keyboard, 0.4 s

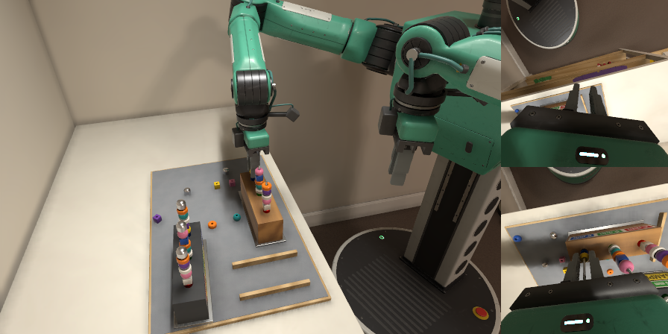R -7 481 678, 0 100 -1, 24 0 -97, 18. L 238 347 469, -1 100 0, -22 0 -98, 20. Camera 587, -2 57 82, 100 3 0

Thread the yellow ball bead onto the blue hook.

R> f3 w1 x4
